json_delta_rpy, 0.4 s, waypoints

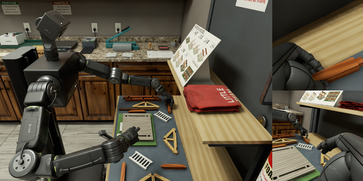R 444 -284 211, -14 64 -76, 77 55 32, 81, tips 13 -11 103, 20 89 104, 5 90 105, -8 34 56, -18 32 50. L 725 220 28, 2 -31 -95, -100 -7 0, 14, tips 13 -28 105, 18 -53 107, 3 -56 106, -8 -33 55, -18 -33 50. Base. Camera 481 -918 812, 0 87 -50, 100 0 0

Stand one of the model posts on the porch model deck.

{"right": {"position": {"x": 0.4, "y": 0.3, "z": 0.0}, "rotation": {"roll": -0.1, "pitch": 0.0, "yaw": 0.0}, "thumb": {"thumb_x": -0.1, "thumb_y": 0.3, "thumb_z": 0.1}, "middle": {"middle_x": -0.5, "middle_y": 0.0, "middle_z": 0.0}, "ring": {"ring_x": 0.0, "ring_y": 0.0, "ring_z": 0.5}, "little": {"little_x": 0.1, "little_y": -0.1, "little_z": 0.0}}, "left": {"position": {"x": -0.9, "y": -0.1, "z": 21.2}, "rotation": {"roll": 0.0, "pitch": 0.4, "yaw": 0.0}, "grip": 0.00, "thumb": {"thumb_x": -1.4, "thumb_y": -1.2, "thumb_z": -1.1}, "index": {"index_x": -0.6, "index_y": 9.6, "index_z": -2.5}, "middle": {"middle_x": -1.2, "middle_y": 3.6, "middle_z": 0.5}, "ring": {"ring_x": -0.3, "ring_y": -0.2, "ring_z": -0.1}, "little": {"little_x": 0.1, "little_y": 0.0, "little_z": -0.1}}}
